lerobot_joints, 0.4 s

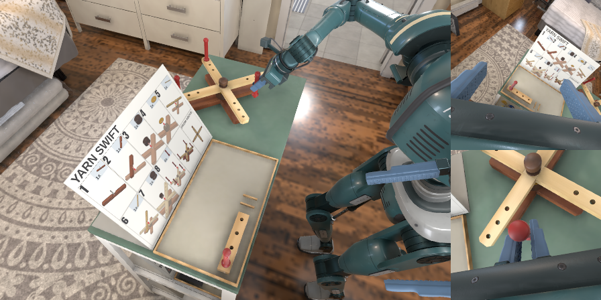R joints 60 74 -71 130 -136 79 77, 443 -324 134, 53 -18 -83, -31 -95 0, 14. L joints 41 90 21 141 -86 87 62, 336 298 463, 86 -9 -50, 1 -98 21, 110. Torso joints 445. Base. Camera 523 433 777, 1 -60 -80, -100 -5 2
{"right_j1.pos": 59.9, "right_j2.pos": 73.8, "right_j3.pos": -71.0, "right_j4.pos": 129.9, "right_j5.pos": -136.0, "right_j6.pos": 78.7, "right_j7.pos": 77.5, "right_grip.pos": 12, "left_j1.pos": 40.7, "left_j2.pos": 89.6, "left_j3.pos": 21.0, "left_j4.pos": 141.5, "left_j5.pos": -85.7, "left_j6.pos": 87.2, "left_j7.pos": 61.9, "left_grip.pos": 100, "t1.pos": 445.5, "forward.pos": 0.0, "left.pos": 0.0, "turn_left.pos": 0.0}

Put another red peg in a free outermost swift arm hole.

{"right_j1.pos": 56.5, "right_j2.pos": 85.6, "right_j3.pos": -69.1, "right_j4.pos": 124.9, "right_j5.pos": -133.4, "right_j6.pos": 72.9, "right_j7.pos": 79.5, "right_grip.pos": 0, "left_j1.pos": 40.7, "left_j2.pos": 89.7, "left_j3.pos": 20.9, "left_j4.pos": 141.4, "left_j5.pos": -85.6, "left_j6.pos": 87.1, "left_j7.pos": 61.9, "left_grip.pos": 100, "t1.pos": 445.5, "forward.pos": 0.0, "left.pos": 0.0, "turn_left.pos": 0.0}
